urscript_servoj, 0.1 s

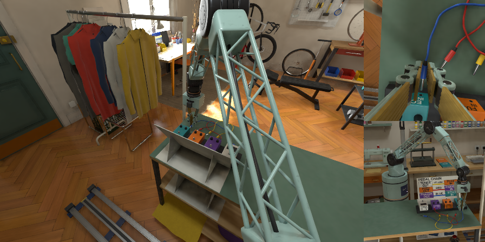R joints 9 51 90 0 39 -140, 880 -139 60, 0 0 -100, -75 -66 0, 11. Torso joints 155. Base. Camera 63 185 777, 75 -23 -62, -29 -96 0
servoj([0.1612, 0.8891, 1.5773, -0.0048, 0.6777, -2.4513])
rq_move(239)
set_torso([0.155])
set_base([0.000, 0.000, 0.0000])

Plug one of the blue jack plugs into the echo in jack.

servoj([0.1553, 0.8820, 1.5959, -0.0055, 0.6657, -2.4449])
rq_move(254)
set_base([0.000, 0.000, 0.0003])
